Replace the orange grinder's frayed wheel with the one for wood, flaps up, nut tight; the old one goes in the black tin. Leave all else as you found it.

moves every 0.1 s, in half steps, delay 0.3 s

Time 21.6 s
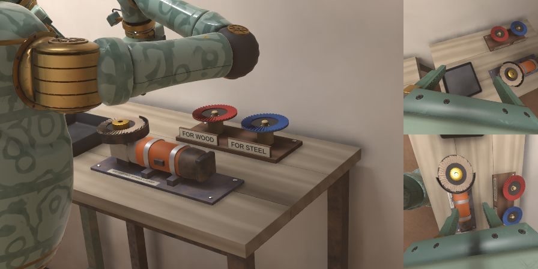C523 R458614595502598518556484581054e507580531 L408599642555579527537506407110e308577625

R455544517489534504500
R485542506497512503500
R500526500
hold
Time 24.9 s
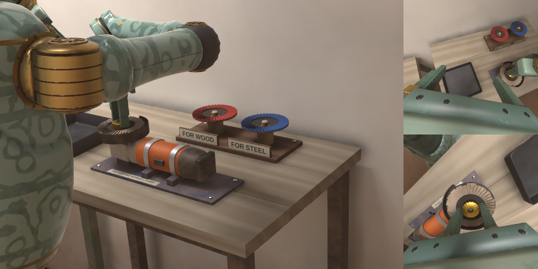C523 R441638603500600500442500582039e490580549 L408599642555579527537506407110e308577625

R498498496500398500500
R499498494500396500500
R499498494500396500500
R499498494500398500500
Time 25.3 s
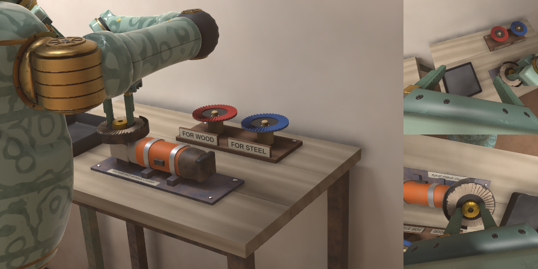C523 R441637603500600500401500516039e490574549 L408599642555579527537506407110e308577625

R501498496500398500500
R501498496498396499500e496488502
R501498496498396499500
R501498496500398500500
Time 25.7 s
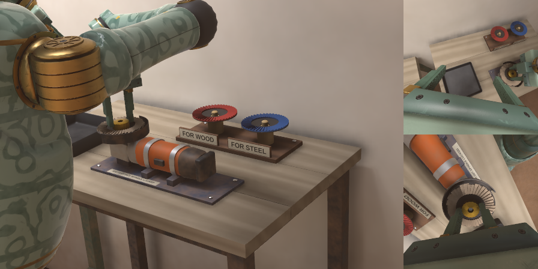C523 R441637603500600501419500441039e489569550 L408599642555579527537506407110e308577625

R501498496500398500500
R501498496498396499500
R500498497501396498500
R500498497501398498500
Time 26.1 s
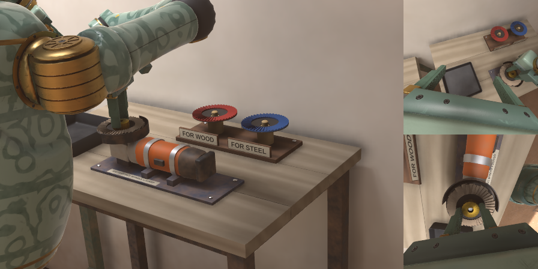C523 R441637603499600500485500401039e489566550 L408599642555579527537506407110e308577625

R500498497500398500500
R500498497500396500500
R500498497500396500500
R500498497500396500500
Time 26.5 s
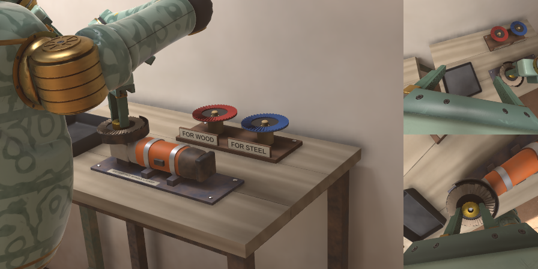C523 R441637602500600500560500420039e488563550 L408599642555579527537506407110e308577625

R500498497500404500500
R500500497500442500500
R498500499500480500500
hold
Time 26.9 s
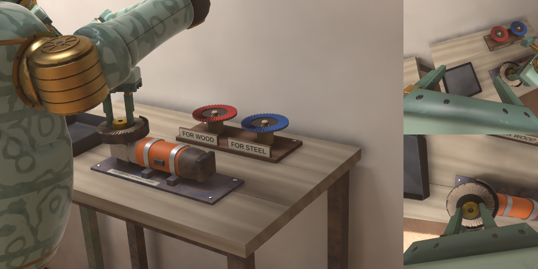C523 R441637602500600500599500486039e487560550 L408599642555579527537506407110e308577625

hold
R498500499500500500510
R500500497500500500509
hold
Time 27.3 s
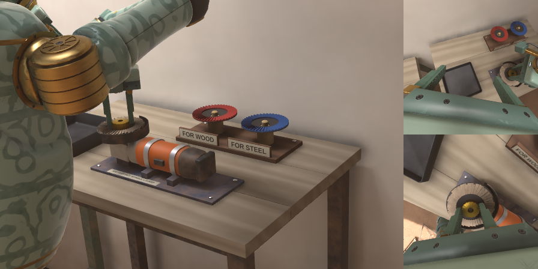C523 R441637602500600500599500513039e486559550 L408599642555579527537506407110e308577625

R500498500
R500498500500508500516
R500500500500550500500
R500500500500596500500e506516499
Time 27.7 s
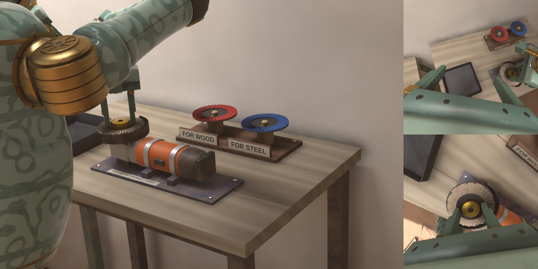C523 R441637602500600500599500513048e486559550 L408599642555579527537506407110e308577625

R500500500500614500500
R500500500500616500500
R501500498500618500500
R501498498501618498500
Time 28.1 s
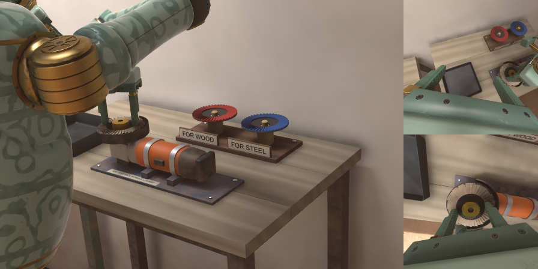C523 R441637602500600500594500465064e487561550 L408599642555579527537506407110e308577625

R498498499500616500500
R498500499500616500500
R500500500500618500500e507522498
R501498498500618500500
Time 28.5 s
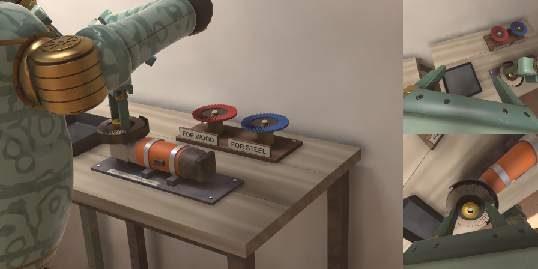C523 R441637602500600500531500405064e488563550 L408599642555579527537506407110e308577625

R501500498500618500500
R498500499501616498500
R498498499501616498500
R498498499500618500500
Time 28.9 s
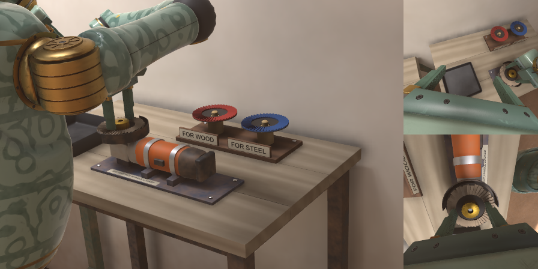C523 R441637602500600500445500417064e489568550 L408599642555579527537506407110e308577625

R498500499500618500500e503530497
R500500500500616500500
R501500498500616500500
R501500498500618500500
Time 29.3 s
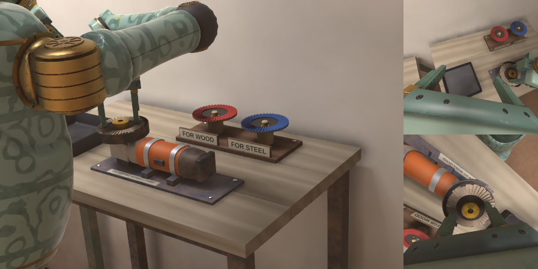C523 R441637602500600500400500492064e490571549 L408599642555579527537506407110e308577625

R500500500500618500500
R500498500500616500500
R498500499500616500500
R498500499498608499460
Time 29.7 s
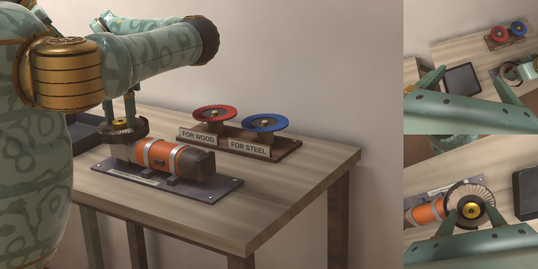C523 R441637602500600500432500573064e490578549 L408599642555579527537506407110e308577625

R498500499498566499460
R500500500500524500460
R500498497500504500490
R500498497500490500490
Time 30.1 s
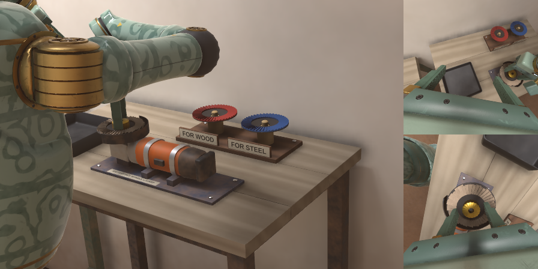C523 R441637602500600500506500600043e490583548 L408599642555579527537506407110e308577625

R500498497500448500490e502494501
R500498497500404500500
R500498497500386500500
R500498497500382500500
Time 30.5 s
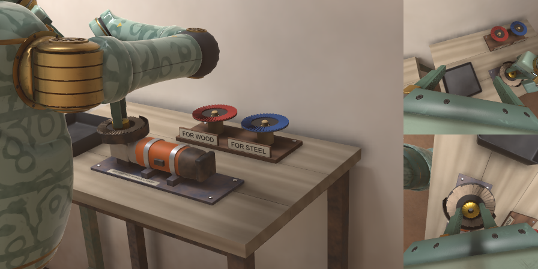C523 R441637602500600500503500600039e489584548 L408599642555579527537506407110e308577625

R500498497500382500500
R500498497500382500500
R500498497500382500500
R500496497500382500500
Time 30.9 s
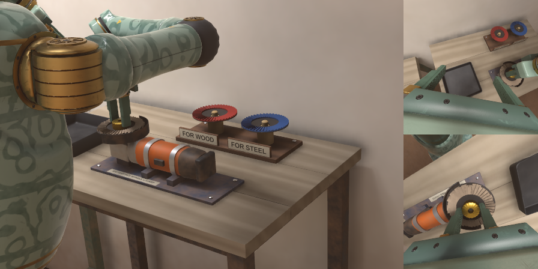C523 R441637602500600500426500568039e490579549 L408599642555579527537506407110e308577625

R500496497500382500500
R500496497500382500500
R500496497500382500500e501486498
R500496497500382500500
